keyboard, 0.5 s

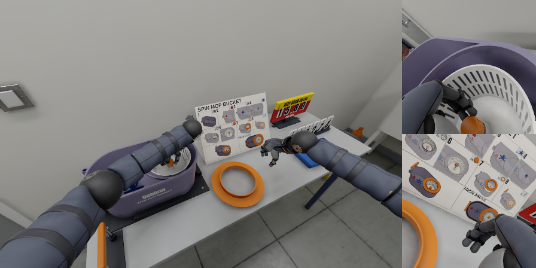R 293 548 478, 0 100 0, -16 0 99, 43, tips 15 17 124, 24 76 126, 6 75 125, -10 40 65, -21 39 59. L -135 551 464, 0 100 0, 100 0 -5, 32, tips 16 -23 124, 24 -70 126, 7 -70 125, -10 -40 66, -21 -39 60. Base. Camera 673, 0 65 76, 100 0 0

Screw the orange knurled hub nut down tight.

L> x20 thumb 1 -8 -2 index -1 6 -1 middle -1 4 -1 ring 0 0 -2
